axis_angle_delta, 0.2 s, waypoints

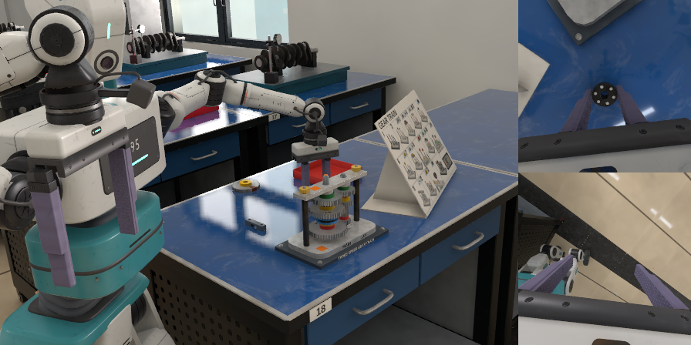R 333 -384 398, 0 0 -100, 0 -100 0, 128. L 319 671 38, 0 0 -100, -79 -62 0, 48. Base. Camera 769 -944 731, -34 88 -34, 94 34 -6

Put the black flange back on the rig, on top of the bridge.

right position: -0.1 -0.1 -0.1
left position: 1.0 -2.8 8.0; rotation: 0.09 0.49 -0.86 0.6; gripper: 3.8
base: -0.1 0.0 0.0
